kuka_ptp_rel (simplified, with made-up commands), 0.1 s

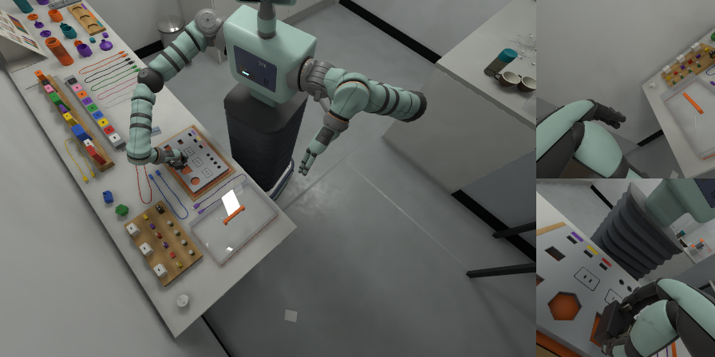R joints 73 31 -69 56 150 -119 -78, 485 -125 90, 0 0 -100, -90 43 0, 34, tips 13 15 105, 19 61 106, 5 61 105. L joints -19 100 60 123 129 -102 69, 352 371 426, 0 0 -100, -100 0 0, 81, tips 13 10 103, 18 -89 104, 3 -90 105. Torso joints 285. Base. Camera 737 434 1019, -40 -20 -90, -55 84 6

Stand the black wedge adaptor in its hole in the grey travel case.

R: PTP_REL {A1 -0.07, A2 -1.84, A3 -0.52, A4 -1.27, A5 -0.27, A6 -1.66, A7 -1.56}
R: GRIP(19.6)
